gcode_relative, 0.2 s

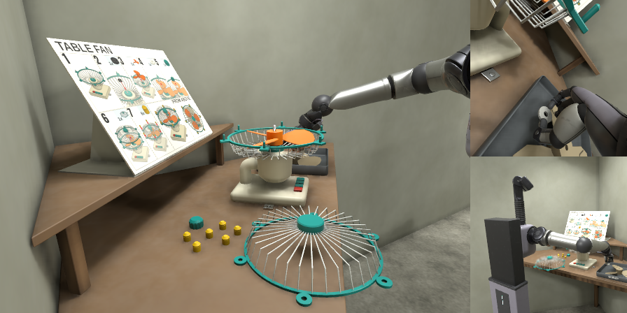R 470 -449 812, 3 0 -100, 100 -8 3, 13, tips 14 21 90, 15 57 92, 5 37 56, -8 35 50. Base. Camera 349 541 1096, 30 -92 -27, -95 -30 -4

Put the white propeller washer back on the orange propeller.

G91 G1 X-0.4 Y-4.7 Z14.8 A0.1 B-0.1 C1.0 S8.7
